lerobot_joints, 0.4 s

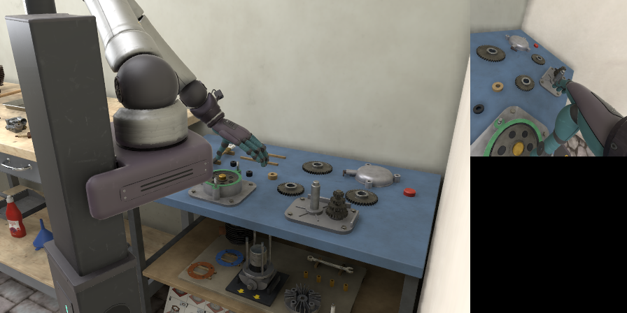R joints -79 59 -44 120 -10 23 123, 408 126 118, 13 -1 -99, 45 -89 7, 96, tips 15 -27 114, 21 121 114, 4 121 116, -12 122 112, -28 118 91. Torso joints 795. Base. Camera -300 -675 572, 60 70 -38, 76 -65 -1
{"j1.pos": -79.2, "j2.pos": 58.5, "j3.pos": -43.6, "j4.pos": 119.7, "j5.pos": -9.8, "j6.pos": 22.7, "j7.pos": 123.3, "grip.pos": 100, "thumb_x.pos": 14.6, "thumb_y.pos": -27.3, "thumb_z.pos": 113.9, "index_x.pos": 21.2, "index_y.pos": 120.5, "index_z.pos": 114.4, "middle_x.pos": 4.0, "middle_y.pos": 121.0, "middle_z.pos": 116.0, "ring_x.pos": -12.4, "ring_y.pos": 122.2, "ring_z.pos": 112.0, "little_x.pos": -28.4, "little_y.pos": 117.8, "little_z.pos": 91.4, "t1.pos": 794.8, "forward.pos": 0.0, "left.pos": 0.0, "turn_left.pos": 0.0}

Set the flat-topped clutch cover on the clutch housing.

{"j1.pos": -79.5, "j2.pos": 58.6, "j3.pos": -43.6, "j4.pos": 119.5, "j5.pos": -9.8, "j6.pos": 23.1, "j7.pos": 123.4, "grip.pos": 100, "thumb_x.pos": 14.8, "thumb_y.pos": -27.1, "thumb_z.pos": 113.8, "index_x.pos": 21.5, "index_y.pos": 120.6, "index_z.pos": 114.3, "middle_x.pos": 4.0, "middle_y.pos": 121.2, "middle_z.pos": 116.0, "ring_x.pos": -12.6, "ring_y.pos": 121.4, "ring_z.pos": 111.9, "little_x.pos": -28.1, "little_y.pos": 117.8, "little_z.pos": 91.3, "t1.pos": 794.8, "forward.pos": 14.3, "left.pos": -38.8, "turn_left.pos": 0.0}
